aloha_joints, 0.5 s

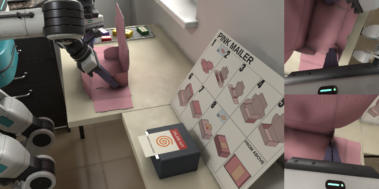R joints 102 26 -124 123 44 -69 113, 475 -100 19, 59 1 -81, 1 -100 0, 2. L joints 79 35 -82 109 86 -89 9, 406 93 49, -4 -11 -99, -90 -43 8, 0. Torso joints 269. Base. Camera 337 -970 607, 22 78 -59, 96 -27 1
[1.376, 0.603, -1.431, 1.894, 1.498, -1.558, 0.151, 0.00, 1.772, 0.448, -2.166, 2.148, 0.769, -1.209, 1.968, 0.02, 0.269, 0.000, 0.000, 0.000]

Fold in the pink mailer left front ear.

[1.460, 0.548, -1.420, 1.962, 1.492, -1.637, -0.049, 0.31, 1.742, 0.437, -2.184, 2.126, 0.744, -1.195, 1.977, 0.00, 0.268, 0.000, 0.000, 0.000]
